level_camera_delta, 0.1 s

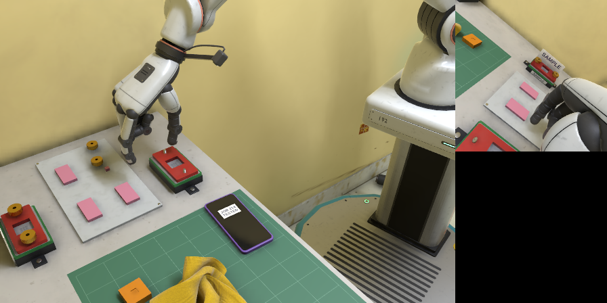R -164 578 781, 1 100 1, -77 1 -64, 52, tips 21 17 177, 21 120 178, 9 62 105, -14 57 93, -30 56 85. Camera 1449, 0 60 80, 100 0 0

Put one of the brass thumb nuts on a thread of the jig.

R481499502500497500488t500509489i500489491m500500500r500499500l501500500
